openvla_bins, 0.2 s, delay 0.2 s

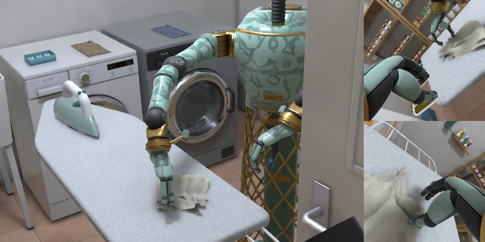R -36 194 1313, 6 92 39, 8 38 -92, 47, tips 13 9 105, 18 69 106, 4 70 105. L 202 114 1284, -13 95 29, 84 -5 54, 30, tips 12 -18 104, 18 -60 105, 3 -60 105. Camera 1642, -6 -90 -42

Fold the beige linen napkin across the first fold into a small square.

128 128 128 129 128 128 152 128 128 128 128 128 128 128 128 128 128 128 128 128 128 128 93 128 128 128 128 128 128 128 128 128
